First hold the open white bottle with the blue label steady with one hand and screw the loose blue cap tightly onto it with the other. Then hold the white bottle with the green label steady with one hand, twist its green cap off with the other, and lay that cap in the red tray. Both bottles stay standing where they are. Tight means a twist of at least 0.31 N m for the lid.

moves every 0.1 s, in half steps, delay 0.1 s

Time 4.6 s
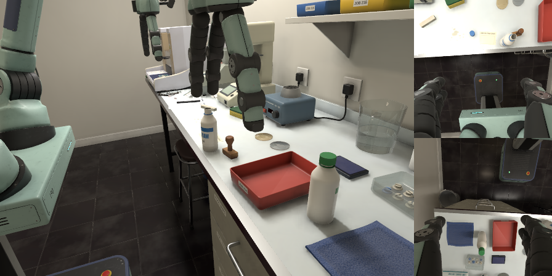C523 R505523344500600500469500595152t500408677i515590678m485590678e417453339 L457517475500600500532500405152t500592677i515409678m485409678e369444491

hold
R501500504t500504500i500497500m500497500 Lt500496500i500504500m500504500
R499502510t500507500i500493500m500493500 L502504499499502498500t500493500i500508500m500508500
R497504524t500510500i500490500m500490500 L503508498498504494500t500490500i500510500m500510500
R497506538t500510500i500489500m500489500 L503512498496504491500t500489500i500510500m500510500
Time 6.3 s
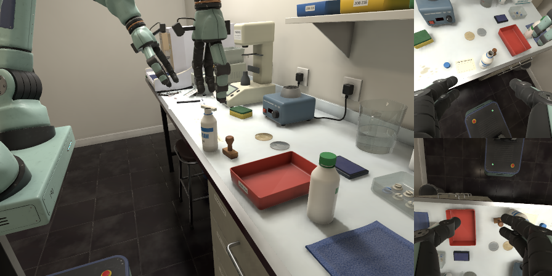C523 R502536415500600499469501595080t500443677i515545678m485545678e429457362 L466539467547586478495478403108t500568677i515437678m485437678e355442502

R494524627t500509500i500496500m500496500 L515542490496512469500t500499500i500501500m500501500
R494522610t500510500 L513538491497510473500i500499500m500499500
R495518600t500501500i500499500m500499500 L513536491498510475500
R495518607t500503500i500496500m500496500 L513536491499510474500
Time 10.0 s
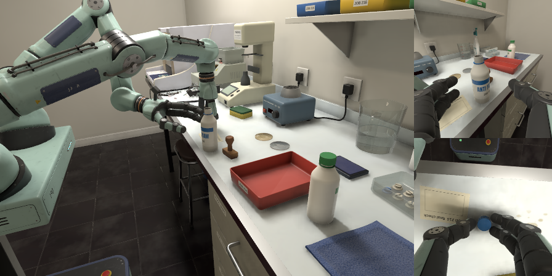C523 R498593501500600500469500595026t500475677i515524678m485524678e443513432 L482573458588524460459500409106t500566677i515437678m485437678e399480527

Rt500502500i500495500m500495500
Rt500502499i500499499m500499499
Rt500506497i500497498m500496498
R500500500t500510496i500495497m500494497 Lt500498500i500501500m500501500
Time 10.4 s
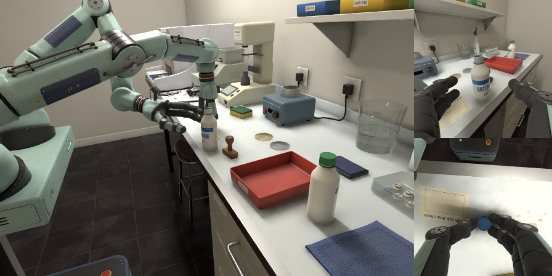C523 R498592501500600500469500595022t500477677i515521678m485521678e443513432 L482573458588524460459500409106t500566677i515437678m485437678e399480527

R500486500500496500500t500511496i500493498m500493498 L504500499t500494500i500504500m500504500
R500468500500492500500m500493498 L509502499
R500438500500484500500t500509497 L514504495i500504500m500504500
R500412500502476499500 L520508494i500504500m500504500
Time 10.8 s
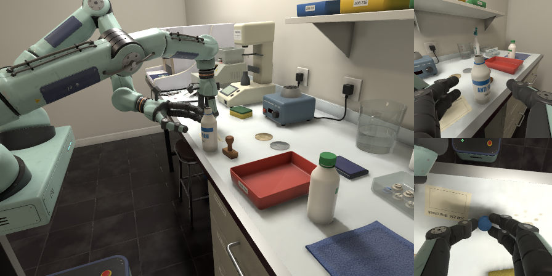C523 R498588501500600500464500593019t500479676i515521678m485521678e443512432 L483574458588524460458500409098t500561677i515440678m485440678e399481526

R500390500504468495500 L527508494i500505500m500505500
R499382496506462494500 L528508491t500498500
R498380489504460495500 L528508488t500497500i500505500m500505500
R499388477501460494500 L527508489t500497500i500505500m500505500
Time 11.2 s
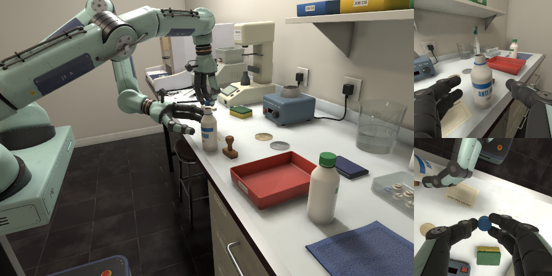C523 R498564501503600504442499582019t500479676i515521678m485521678e440502430 L489576456588524460458500409092t500559677i515445678m485445678e402483525

R500420442496460501500e506442452 L526506492t500497500i500505500m500505500
R499454409490460509500 L520506491t500497500i500505500m500505500
R503482404491466508500 L514506493t500497500i500505500m500505500
R500496418495474503500m500491497 L509502496t500497500i500505500m500505500
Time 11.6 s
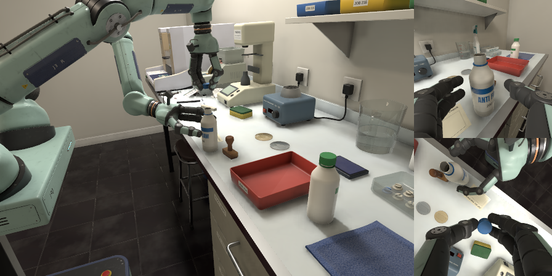C523 R499549487501600501421500561018t500480676i515519677m485522678e440490421 L494577454588524460458500409083t500556677i515450678m485450678e405486523

R496502426498476501500 L506500498t500496500i500505500m500505500
R497502417500472500500 L505500497t500496500i500505500m500505500
R502502402500466500500 L505502497t500496500i500505500m500505500
R500500403498466501500 Lt500496500i500505500m500505500
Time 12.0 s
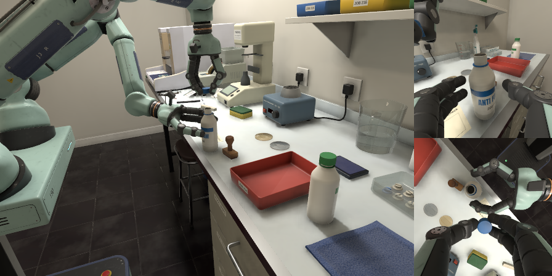C523 R498550470501600500410501543018t500480676i515519677m485522678e442477403 L495577454588524460458500409073t500552677i515456678m485456678e406486522

R498500419498470501500 Lt500495500i500505500m500505500
R500500442498476501500 Lt500495500i500505500m500505500
R501500463498484501500 Lt500495500i500505500m500505500
R499500481 Lt500495500i500505500m500505500
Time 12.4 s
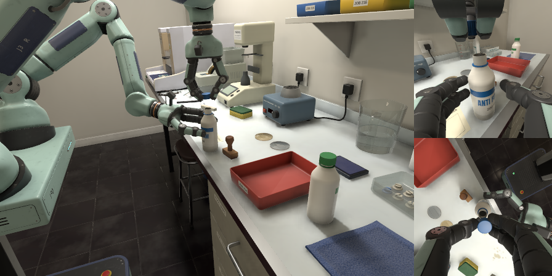C523 R498549454501600500403501524018t500480676i515519677m485522678e442470387 L496578453588524460458500409063t500546677i515461678m485461678e407487522

R498500494500498500500 Lt500495500i500506500m500506500
Lt500494500i500506500m500506500
Lt500494500i500506500m500506500
Lt500494500i500506500m500506500
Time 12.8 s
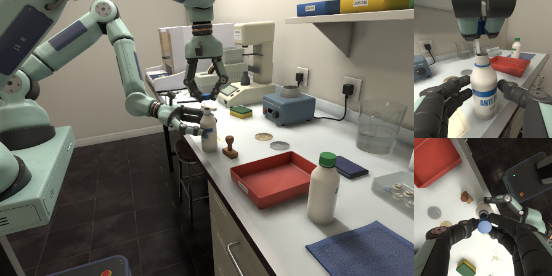C523 R498550452500600500402500522018t500480676i515519677m485522678e441469385 L496577454588524460459500409051t500540677i515467678m485467678e407487522

Lt500498499i500502499m500502499
Lt500495499i500503499m500503499
hold
Lt500494499i500504499m500504499
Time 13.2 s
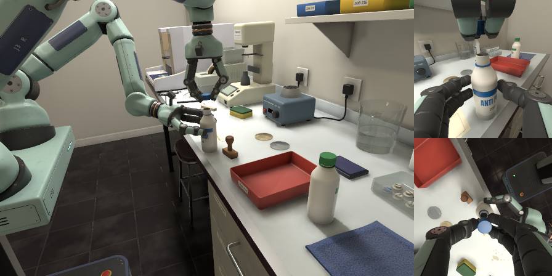C523 R498550452500600500402500522018t500480676i515519677m485522678e441469385 L496578453588524460459500409048t500539677i515469678m485469678e407487522

Lt500495499
hold
hold
R497516492507500496500
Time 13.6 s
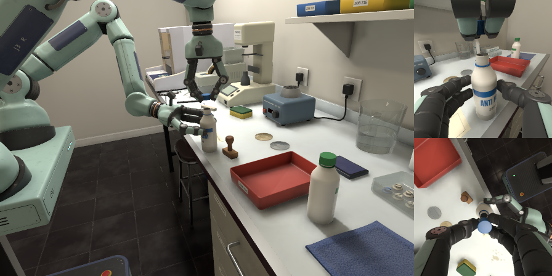C523 R498550452500600500402500522018t500480676i515519677m485522678e441469385 L496578453588524460459500409046t500538677i515469678m485469678e407487522

R494532487514500488500
R493532486517500482500
R492524491514500481500
R493516497509500489500
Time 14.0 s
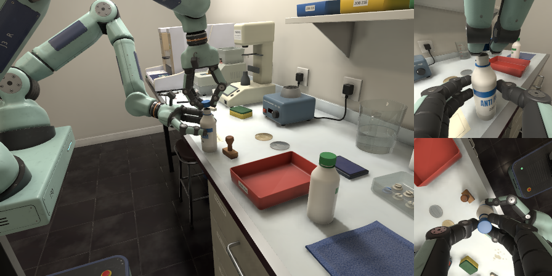C523 R497555451510599509403508522018t500480676i515519677m485522678e439466377 L496578453588524460458500409045t500537677i515469678m485470678e407487522

R499512498
R503508501 L502500499
R505506504
R505502504
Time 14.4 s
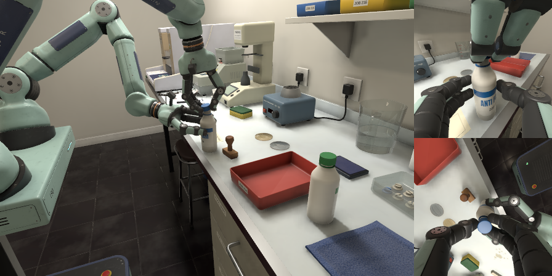C523 R497558451513598511403510523018t500480676i515519677m485522678e438464373 L496578453588524460459500409045t500537677i515470678m485470678e407487522

R504502502
R504504502494500506500
R504506502488500515500
R505506504486500522500
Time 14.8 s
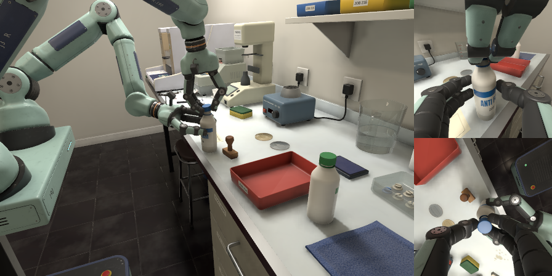C523 R498558451510599509403508522018t500480676i515519677m485522678e440466375 L496578453588524460459500409044t500537677i515470678m485470678e407487522

R504506502485500524500
R501508502490500517500
R498508501
hold
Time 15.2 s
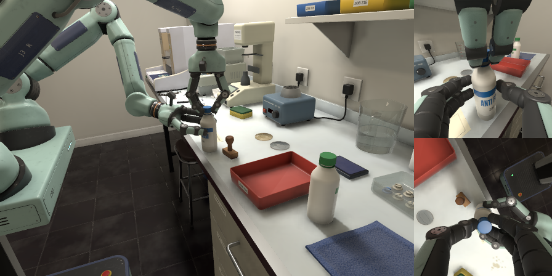C523 R498560451496600500403496522018t500480676i515519677m485522678e445473384 L496578453588524460459500409044t500537677i515470678m485470678e407487522

hold
hold
hold
R499504498500518500500m500490496 Lt500495499i500505499m500505499
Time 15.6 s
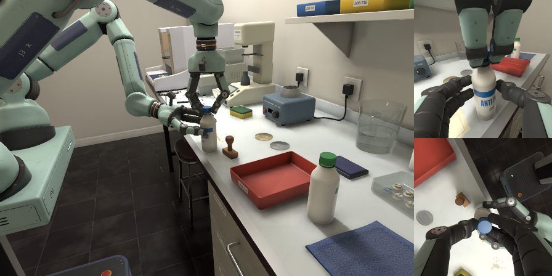C523 R498560451496600500403496522018t500480676i515519677m485521678e445473384 L496578453588524460458500409044t500537677i515470678m485470678e407487522

R499504498500538500500t500509497m500489496 Lt500487497i500510498m500510498
R499504498500558500500 Lt500480494i500516495m500516495
R498504497500576500500t500510496i500494498e486484507 Lt500478493i500517495m500517495
R498504497500584500500 Lt500478493i500518495m500518495
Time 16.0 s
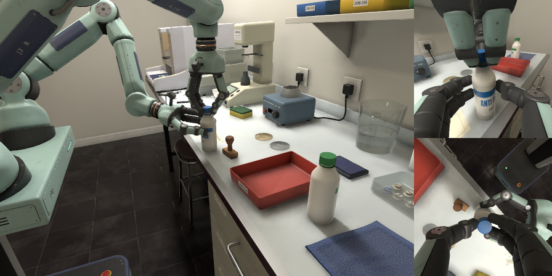C523 R498560451496600501415496552018t500480676i515519677m485521678e444472384 L496578453588524460458500409039t500534676i515472677m485472677e407487522

R499504498500586500500t500510497m500488496
R499504498500588500500
R498504497500588500500 Lt500481494
R498504497500586500500
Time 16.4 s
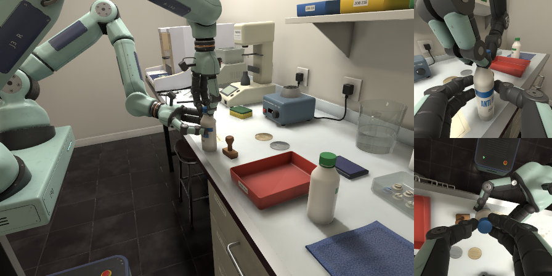C523 R497560451498600503462496592018t500480676i515519677m485521678e441469386 L496578453588524460458500409033t500531675i515475677m485475677e407487522

R499504498500586500500 Lt500480494i500516495m500516495
R499504498500588500500
R500504500500588500500
R500504500500586500500
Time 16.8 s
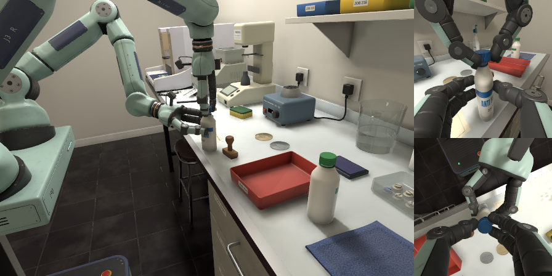C523 R497560451500600504524496597018t500480676i515519677m485521678e437466387 L496578453588524460458500409029t500529675i515477677m485477677e407487522

R499504498499586498500
R499504498499588498500
R500504500500588500500
R500504500500588500500
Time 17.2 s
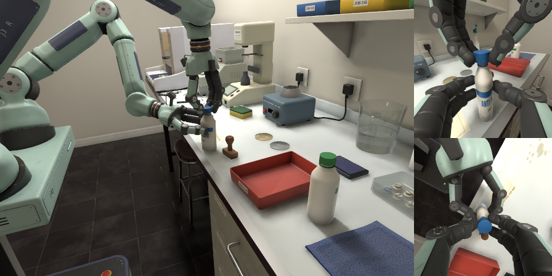C523 R497560451502600503577496564018t500480676i515519677m485521678e434463391 L496578453588524460458500409028t500529675i515478677m485478677e407487522

R500504500500590500500t500509497i500495498m500489496
R500506500499592498500
R503506501499594498500
R503504501500594500500
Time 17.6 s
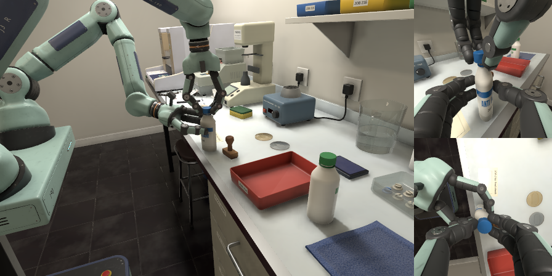C523 R496560452504600501600496503018t500480676i515519677m485521677e430462396 L496578453588524460458501409028t500529675i515478677m485478677e407487522

R503504498500594500500
R503504498499594498500
R503504498499592498500
R502504499499586498500
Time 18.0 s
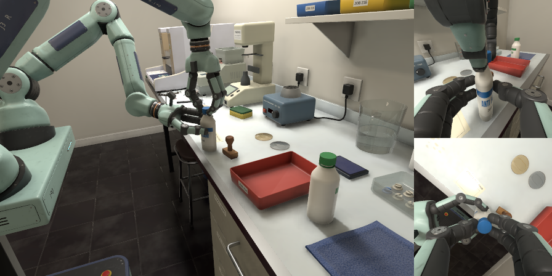C523 R497560452503600498579497439018t500479676i515518677m485521677e427463403 L496578453588524460458501409028t500529675i515478677m485478677e407487522

R503504498499572498500t500511496m500489496
R502504496500552500500
R501504497500526500500
hold
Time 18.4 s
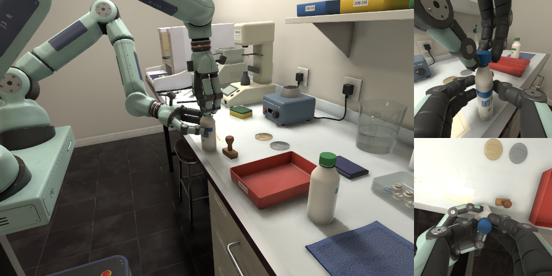C523 R497560452502600497544497410018t500480676i515518677m485521677e425463408 L496578453588524460458501409028t500529675i515478677m485478677e407487522

R502504496499502498500
hold
hold
R499502496t500507498i500497499m500492498
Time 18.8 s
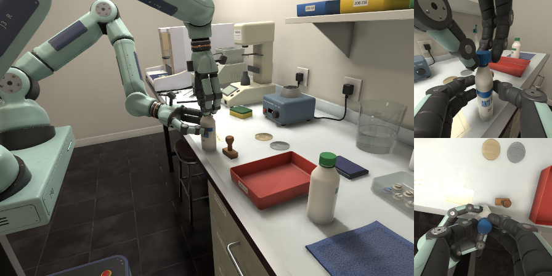C523 R497560453502600497543496410018t500480676i515518677m485521677e425464408 L496578453588524460458501409028t500529675i515478677m485478677e407487522

R499500496t500502500i500499500m500498500
R499500496501502502500t500499500i500501500m500501500
R499500496
R497498495504500502500t500499500i500501500m500501500
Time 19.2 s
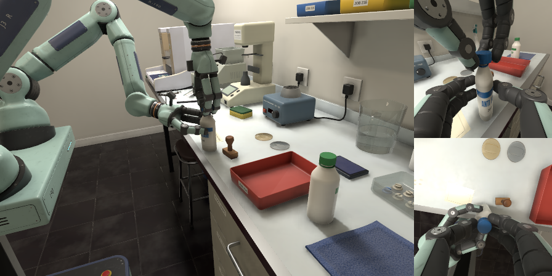C523 R497560452502600497543497410020t500478677i515519677m485522678e425463408 L496578453588524460458501409028t500529675i515478677m485478677e407487522

R492496496505500504500i500502500m500501500
Rt500497500i500504500m500504500
Rt500494499i500507500m500505500
Rt500493499i500508500m500504500
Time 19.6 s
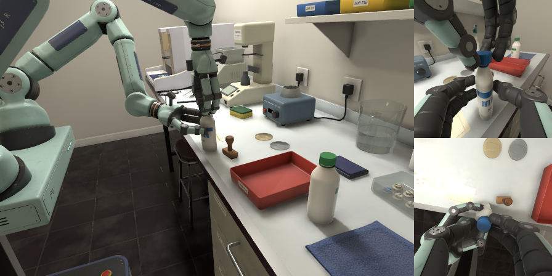C523 R496560452500600500543500410026t500475677i515522677m485524678e425463406 L496578453588524460458501409028t500529675i515478677m485478677e407487522

Rt500496499
Rt500499500i500502500
R496498501
R493498500
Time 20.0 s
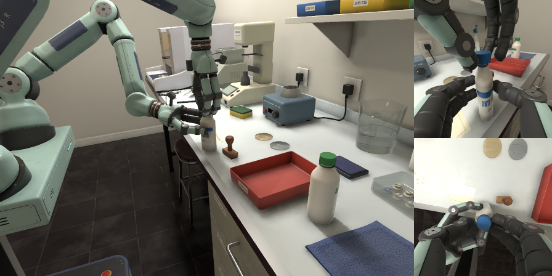C523 R496560452500600499543500410035t500470676i515529677m485527678e425463406 L496578453588524460459500409028t500529675i515478677m485478677e407487522

hold
hold
R500500500
hold
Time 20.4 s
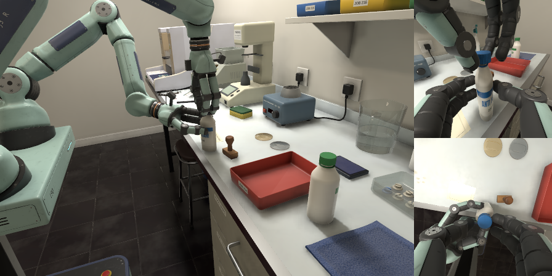C523 R495560452500600499543500410034t500471676i515528677m485527678e425462406 L496578453588524460459500409028t500529675i515478677m485478677e407487522

Rm500499500
Rt500504500i500496500m500496500
hold
Rm500496500
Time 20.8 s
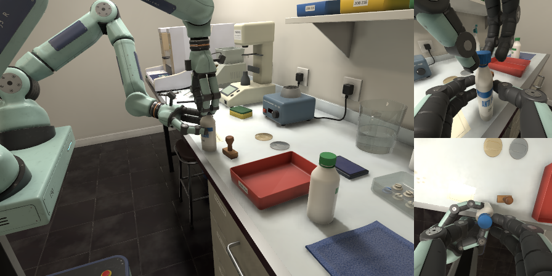C523 R495560452500600499543500410031t500473676i515527677m485526678e425462406 L496578453588524460459500409028t500529675i515478677m485478677e407487522

Rt500504500i500501500m500496500
Rm500496500
Rt500504500m500496500
Rt500504500m500496500
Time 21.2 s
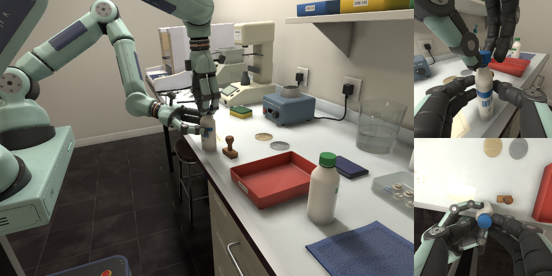C523 R495560452500600499543500410024t500477676i515527678m485521678e425462406 L496578453588524460459500409028t500529675i515478677m485478677e407487522

Rm500496500
Rt500504500i500501500m500496500
Rt500499500m500496500
Rm500496500
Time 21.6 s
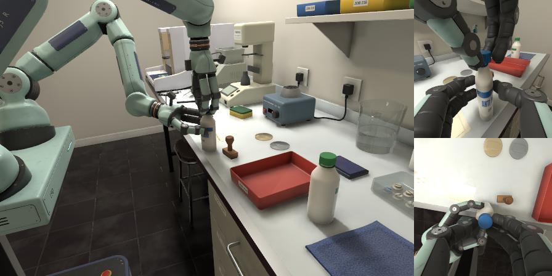C523 R495560452500600500543500410019t500480676i515528678m485517678e425462406 L496578453588524460458500409028t500529675i515478677m485478677e407487522

Rm500496500
Rm500495500
Rm500495500
Rm500495500
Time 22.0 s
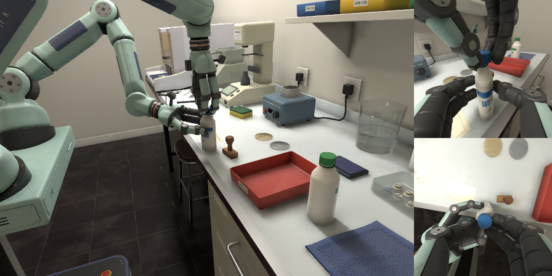C523 R495560452500600499543500410019t500478676i515528678m485512678e425462406 L496578453588524460459500409028t500529675i515478677m485478677e407487522

Rm500498500
Rt500506498i500496499m500496498
Rt500510496i500492498m500493496
Rt500510497
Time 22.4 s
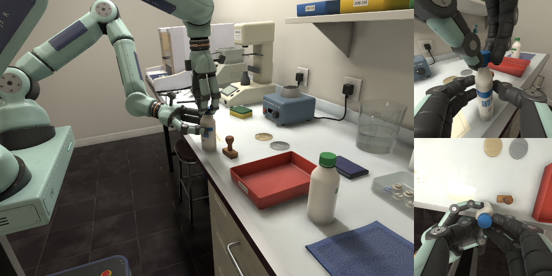C523 R495560452500600499543500410016t500480676i515527677m485509678e425462406 L496578453588524460459500409028t500529675i515478677m485478677e407487522

R500500500502504499500t500509497i500492498m500494497
R500500500502518499500t500510496i500490497m500495498
R501500502500536500500t500512495i500488497m500494498
R499500503500554500500m500496499
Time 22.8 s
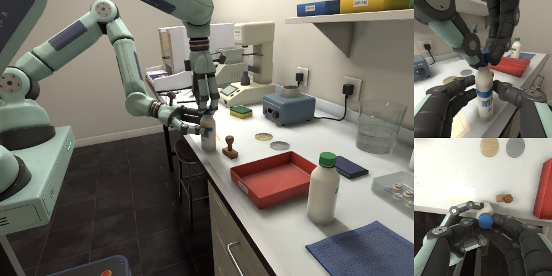C523 R495560452500600500534500406011t500483675i515527677m485505675e424462406 L496578453588524460458500409028t500529675i515478677m485478677e407487522

R501500504500568500500i500487496
R501500502500574500500i500486496 L498502501
R503500501500574500500
R503500501500570500500t500514494i500484495m500498499
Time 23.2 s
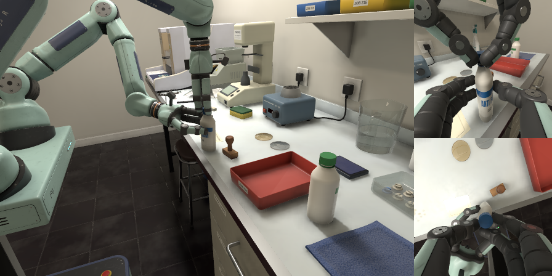C523 R495560453500600500485500401009t500483675i515527677m485502675e422463410 L496578453588524459458501409028t500529675i515478677m485478677e407487522

R503500501500562500500t500515494i500484495m500493497 Le503498493
R503500501500552500500t500517493i500482494m500492496 L499502503498498501500
R502500499500542500500t500516493
R502500496500530500500t500516493i500480493m500495497
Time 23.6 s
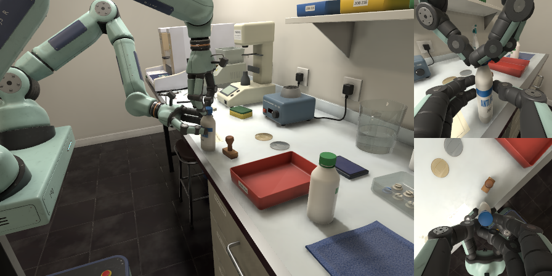C523 R496560453500600500446500416004t500485674i515526677m485498673e420464415 L496577453588524459458500409028t500529675i515478677m485478677e407486521

R501500497500522500500i500480494
Rm500495498
Ri500481494
hold
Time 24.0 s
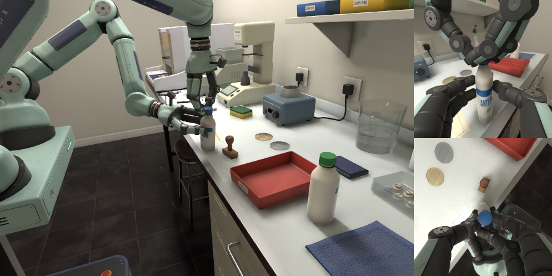C523 R496560453500600500435500424004t500485674i515525677m485498673e419464417 L495577453588524459458500409028t500529675i515479677m485478677e407486521

hold
Rt500508497i500490497m500498499 Lt500491498i500507498m500508498
Rt500501500i500499500m500501500 Lt500499500i500501500m500501500
Rt500499500i500501500 Lt500501500i500499500m500499500
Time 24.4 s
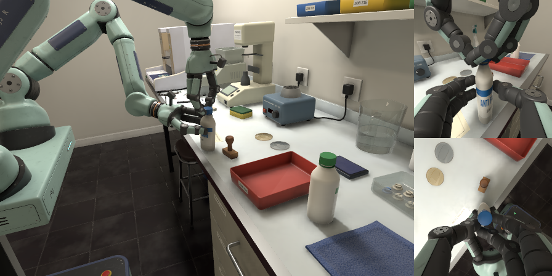C523 R496560453500600500435500424004t500485675i515525678m485497673e419464417 L495577453588524459458500409029t500529676i515478677m485477677e407486521

Rm500501500
Rt500499500i500501500m500501500 Lt500499499i500499499m500499499
Rt500499500i500501500m500502500 Lt500499499i500499499
Rt500495500i500505500m500506501 Lt500502500i500495500m500495500
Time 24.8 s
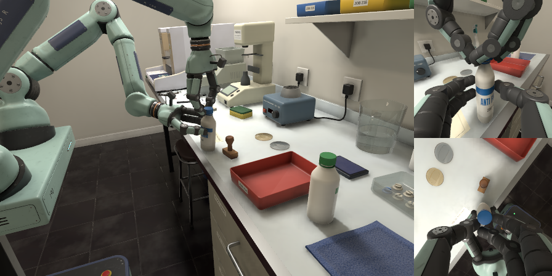C523 R496560453500600500435500424007t500483675i515527678m485499673e419464416 L496578453588524460459500409035t500533676i515476677m485475677e407486521

Rt500488501i500508500m500516503 Lt500508500i500486500m500487500
Rt500482501i500511500m500522503 Lt500512500i500483501m500483500
Rt500485501m500522503 Li500488501m500489501
Rt500494501m500520502 Lt500504501i500495501m500496501
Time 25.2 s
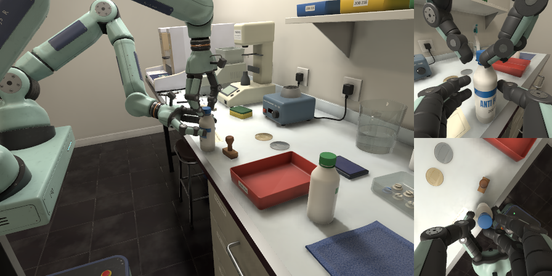C523 R496560453500600500435500424033t500470676i515536678m485515676e419464416 L496578454588524460459500409057t500542676i515463678m485462677e407486521

Ri500501500 Lt500499500
Ri500499500m500507501 Lt500497501m500501500
Ri500497500 L496498501t500497500
Ri500497500 L494498502
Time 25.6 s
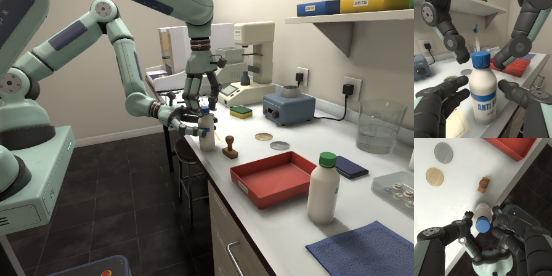C523 R496560453500600500435500424045t500467677i515538678m485531678e419464416 L495578453588524460459500409059t500542676i515460678m485460678e407486521

Ri500497500
Ri500497500 L498500501
Ri500497500
Ri500497500
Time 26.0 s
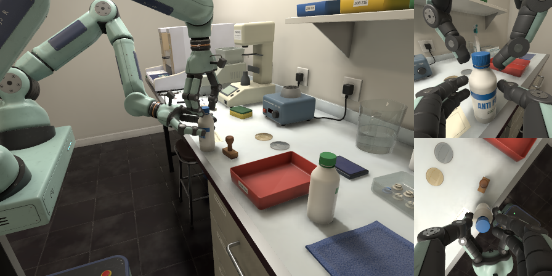C523 R496560453500600500435500424044t500467677i515535678m485531678e419464416 L495578454588524460459500409058t500541676i515461678m485461678e407486522

R499500503t500502500m500498500 Lt500497500i500504500m500504500
R498500504t500501500i500500501m500499500 L498500501t500495500i500505500m500505500
R496500505t500505499i500497499m500497499 L497500502i500505500m500505500
R496500505t500501500i500499500m500499500 Lt500495500i500505500m500505500
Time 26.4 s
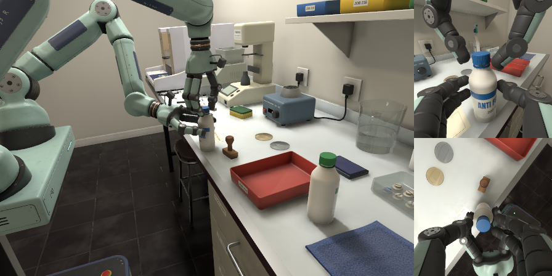C523 R496560454500600500435500424041t500468677i515533678m485530678e419464417 L495578454588524460459500409052t500538677i515464678m485464678e407486522

R498500504t500501500 Lt500501500i500505500m500501500
Rt500504499i500496499m500496499 Lt500499500i500501500
Rt500499500i500498500m500501500 Lt500491498i500506498m500507498
Rm500501500 Lt500481495i500512497m500513497
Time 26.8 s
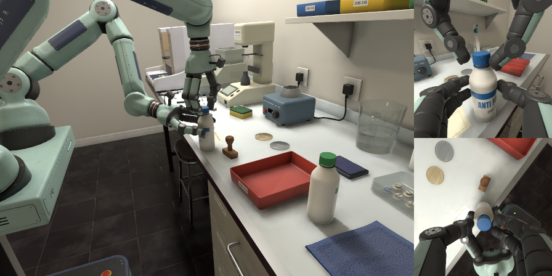C523 R495560454500600500435500424035t500471676i515530677m485528677e418464417 L494578454588524460459500409050t500538677i515466679m485465678e406486522

Rm500502501 Lt500476493i500517495m500518495
hold
Lt500478493i500518495m500518495
hold
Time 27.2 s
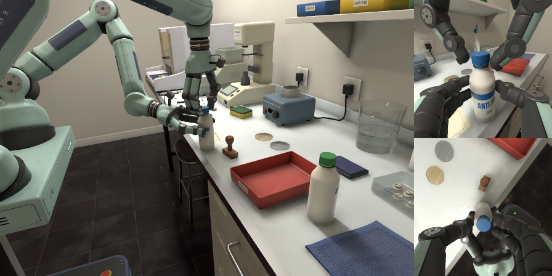C523 R495560454500600500435500424038t500469676i515530678m485530678e419464417 L494578454588524460459500409041t500532676i515469677m485468677e406486522

hold
R499500503t500503500i500497500m500496500 Lm500515496
R498500504t500504500i500496500m500495500 L500498500t500480494i500515496m500516496
Ri500496500m500495500
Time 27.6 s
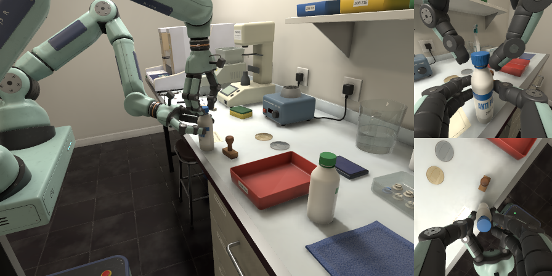C523 R495560455500600500435500424036t500470676i515529678m485528678e419464417 L494578454588524460459500409034t500529675i515473677m485472677e406486522

Rt500504500i500496500m500495500 Lt500481494i500515496m500516496
Rt500504500i500496500m500495500
Rt500504500i500496500m500495500
Rt500504500i500496500m500495500
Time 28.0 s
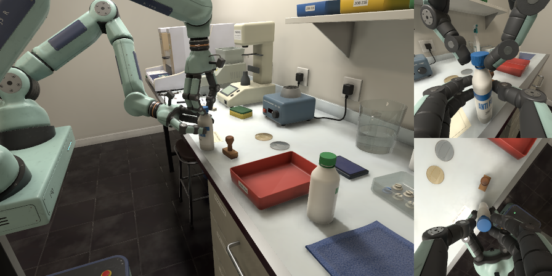C523 R495560455500600500435500424025t500475676i515524678m485522678e418464417 L494578454588524460459500409030t500527675i515475677m485474677e406486522

Rt500504501i500496501m500495500
Rt500499500i500496500m500499499
Rt500501500i500499500m500498499 Lt500482494i500515496m500515496
R500500500t500509496i500494497m500493497
